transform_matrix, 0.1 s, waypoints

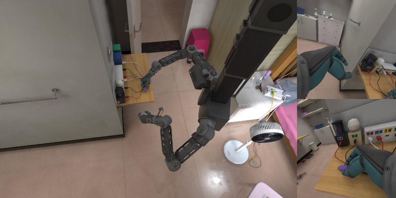R 577 -98 836, -22 70 -68, 96 29 -1, 6, tips 15 32 125, 16 62 125, 7 44 67, -10 41 59. L 511 224 1009, 41 -65 -64, -84 -54 1, 14, tips 16 -26 125, 15 -68 125, 6 -44 74, -10 -40 66. Base. Camera 329 854 2357, 11 -49 -87, -97 -25 1
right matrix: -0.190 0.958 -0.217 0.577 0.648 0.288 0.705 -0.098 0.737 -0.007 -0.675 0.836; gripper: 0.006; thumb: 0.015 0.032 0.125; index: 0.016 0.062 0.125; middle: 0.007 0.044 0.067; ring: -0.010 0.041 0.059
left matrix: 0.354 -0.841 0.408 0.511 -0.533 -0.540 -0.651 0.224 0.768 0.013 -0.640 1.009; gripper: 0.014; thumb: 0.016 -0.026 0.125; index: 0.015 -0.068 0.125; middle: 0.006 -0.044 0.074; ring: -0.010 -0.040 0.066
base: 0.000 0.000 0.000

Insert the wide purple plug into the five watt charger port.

right matrix: -0.027 0.999 -0.037 0.589 0.678 0.045 0.734 -0.101 0.735 -0.005 -0.678 0.846; gripper: 0.000; thumb: 0.015 0.037 0.123; index: 0.016 0.057 0.124
left matrix: 0.360 -0.835 0.416 0.510 -0.530 -0.550 -0.646 0.224 0.768 0.012 -0.640 1.009; gripper: 0.015; index: 0.015 -0.068 0.126; middle: 0.006 -0.044 0.073; ring: -0.010 -0.041 0.065
